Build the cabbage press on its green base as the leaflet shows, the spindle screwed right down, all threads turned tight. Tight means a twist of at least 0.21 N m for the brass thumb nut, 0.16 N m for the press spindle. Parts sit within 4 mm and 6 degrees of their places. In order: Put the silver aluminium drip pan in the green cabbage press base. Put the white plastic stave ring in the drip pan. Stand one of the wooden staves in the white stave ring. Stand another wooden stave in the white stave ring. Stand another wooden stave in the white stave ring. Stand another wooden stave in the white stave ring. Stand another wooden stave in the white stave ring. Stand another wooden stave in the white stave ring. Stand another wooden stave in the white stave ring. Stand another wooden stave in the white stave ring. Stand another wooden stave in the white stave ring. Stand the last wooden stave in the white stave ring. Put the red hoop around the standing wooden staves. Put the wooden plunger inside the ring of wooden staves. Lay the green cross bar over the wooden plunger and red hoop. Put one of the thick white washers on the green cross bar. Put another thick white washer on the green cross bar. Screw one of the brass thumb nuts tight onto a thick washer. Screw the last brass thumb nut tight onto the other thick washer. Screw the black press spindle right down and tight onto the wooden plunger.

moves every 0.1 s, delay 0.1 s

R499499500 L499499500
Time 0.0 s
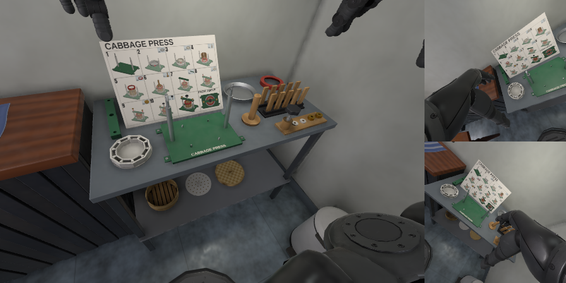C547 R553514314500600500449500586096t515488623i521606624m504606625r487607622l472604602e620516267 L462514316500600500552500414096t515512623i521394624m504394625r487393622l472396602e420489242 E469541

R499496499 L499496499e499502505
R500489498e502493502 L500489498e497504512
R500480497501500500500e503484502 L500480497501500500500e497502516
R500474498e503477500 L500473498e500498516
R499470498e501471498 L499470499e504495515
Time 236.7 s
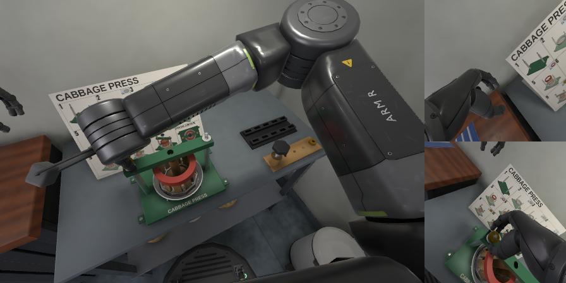C551 R446592306500600500434500575039t513520624i524574625m506575625r490542559l478541553e535527319 L369578330501600500523500403045t516483625i524423626m507423626r490460566l478461559e362544230 E491549

Rr500500504
Rt501500500r500500502l500500502
R501496499r500500502
R501488499r500500502
R503480501r500500502l500500502
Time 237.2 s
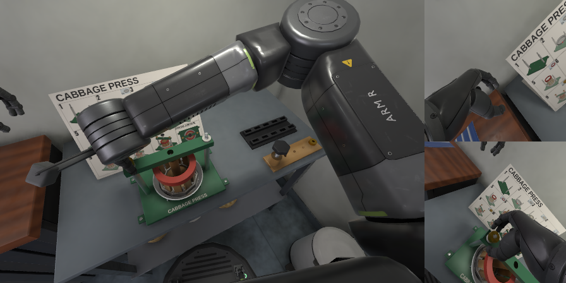C551 R446591306500600500434500575042t515518624i524575625m506575625r490541564l478540557e535526319 L369578330501600500523500403045t516483625i524423626m507423626r490460566l478461559e362544230 E491549

R509473504r500499501
R519474509r500499501
R536481517500499500500l501499501
R550490525e555497504
R559495530e565502502
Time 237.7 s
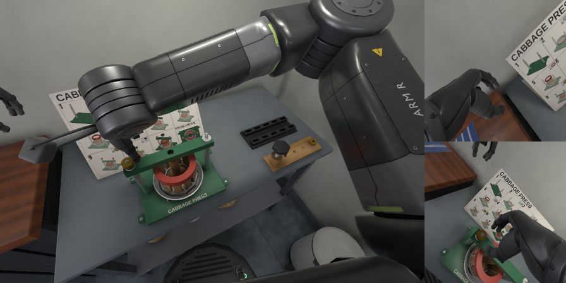C551 R456581312500600500434500575042t515518624i524575625m506575625r490540566l479539559e551522320 L369578330501600500523500403045t516483625i524423626m507423626r490460566l478461559e363544230 E491549

R560498531500499500500e566504497
R560499531
R560499531
R560499531
R561499530500499500500
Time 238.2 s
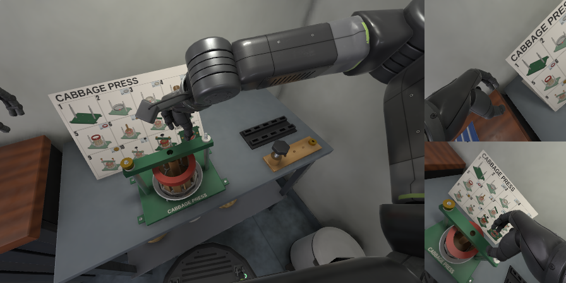C551 R484581327500600500433500574042t515518624i524575625m506575625r490540566l479539560e583527315 L369578330501600500523500403045t516483625i524423626m507423626r490460566l478461559e362544229 E491549

R562499529e557513473
R562499527500499500500e552513470
R563499525e548513467
R564500524e543515466
R565499522500499499500e540514464
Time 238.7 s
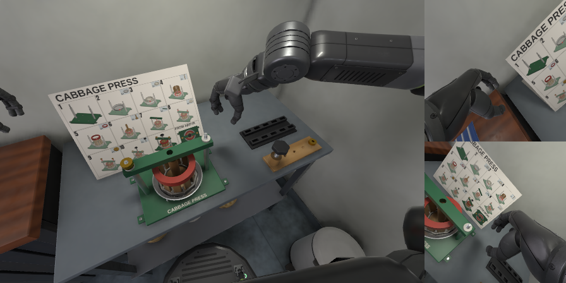C551 R514581342500600500432500574042t515518624i524575625m506575625r490540566l479539560e609535300 L368578330501600500523500403045t516483625i524423626m507423626r490460566l478461559e362544229 E491549

R566499519e534513464
R566499516500499500500
R567499515
R566499513500499500500
R567500511
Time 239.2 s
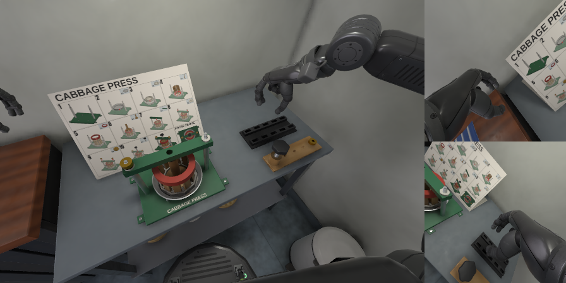C551 R546580351500600500431500573042t515518624i524575625m506575625r490540566l479539560e624542283 L368577329501600500523500403045t516483625i524423626m507423626r490460566l478461559e362544229 E491549

R567500510
R567501510500499499500
R566506510
R564515510
R560526510500499500500
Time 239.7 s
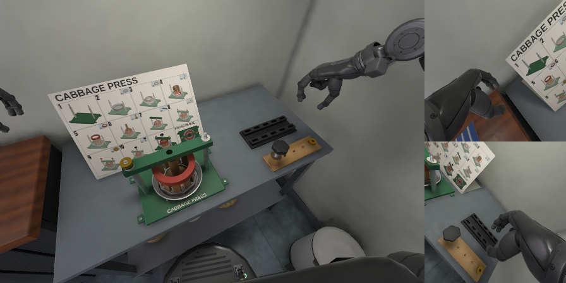C551 R579582356500600500430500572042t515518624i524575625m506575625r490540566l479539560e630547271 L368577329501600500523500403045t516483625i524423626m507423626r490460566l478461559e362544229 E491549

R551538508
R539550506
R527558504500499499500
R515561503e500504504
R507558502501499499500e497504508
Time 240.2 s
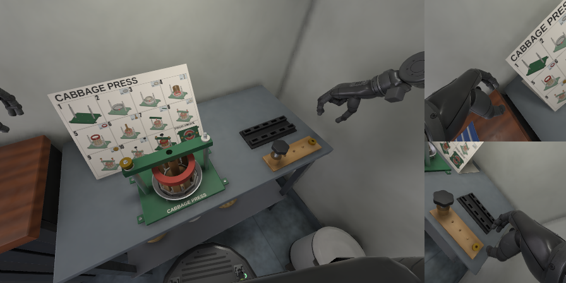C551 R599604360500600499429500571042t515518624i524575625m506575625r490540566l479539560e630550270 L368577329500600500523500403045t516483625i524423626m507423626r490460566l478461559e361544229 E491549

R502551501e497504508
R500542499
R500532499
R500521499
hold
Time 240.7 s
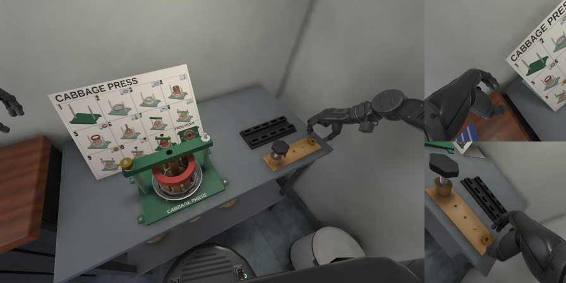C551 R600627360500600500429500570042t515518624i524575625m506575625r490540566l479539560e629553274 L368578330500600500523500403045t516483625i524423626m507423626r490460566l478461559e361544229 E491549

R499502500
R500499500
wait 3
R499499500
R498499500
hold
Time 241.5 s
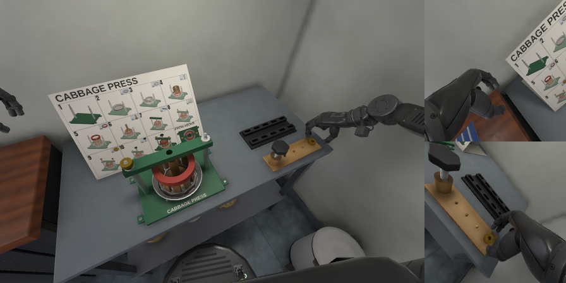C551 R600628360500600500429500570042t515518624i524575625m506575625r490540566l479539560e629553274 L368578330500600500523500403045t516483625i524423626m507423626r490460566l478461559e361544229 E491549

hold
hold
R500506500500499501500
R500512501
R501514501
R501512500t500502500i500497500m500498500
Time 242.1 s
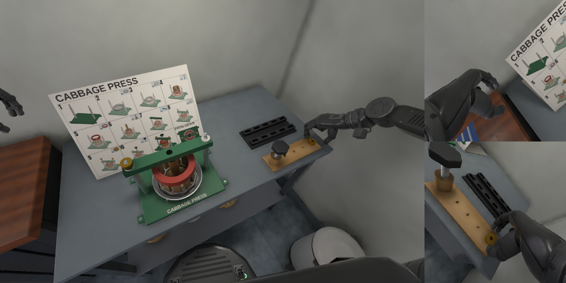C551 R600632360499600500428500570042t515518624i524575625m506575625r490540566l479539560e628554275 L368578330500600500523500403045t516483625i524423626m507423626r490460566l478461559e361544229 E491549

R500507499t500507500i500491500m500492500
R499503499t500511500i500488500m500488500
R500500500t500511500i500487500m500488500
R500501500t500509501m500489500
Rt501501500i499498499m500499499
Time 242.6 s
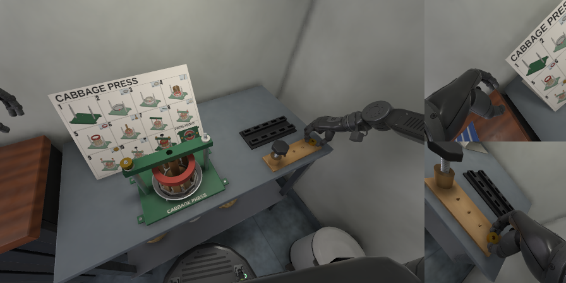C551 R600634361499600500428499570023t515526625i525564626m506564626r490540566l479539560e628554276 L368578330500600500523500403045t516483625i524423626m507423626r490460566l478461559e362544229 E491549

Rt501508498i498496498m500498498r500501498l500500498
R501502499t502515494i498494497m500496496r500500497
Rt502516495i499492497m500494497l501500497
Rt502517495i499489497m500491497r500500497
Rr500500497l501501497
